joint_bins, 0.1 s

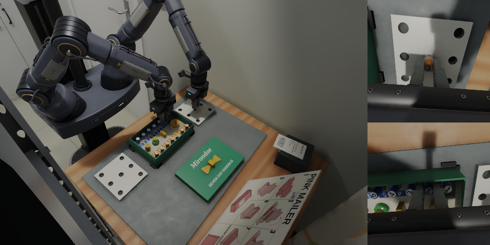R joints -38 56 4 86 -23 54 56, 424 107 54, 0 0 -100, 0 100 0, 15. L joints 7 34 0 99 -27 48 12, 475 272 50, 0 0 -100, 0 100 0, 15. Torso joints 474. Base. Camera 902 -371 784, -41 53 -75, 77 64 3

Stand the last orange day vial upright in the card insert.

128 128 128 128 128 128 128 58 127 125 129 127 129 132 127 26 128 128 128 128
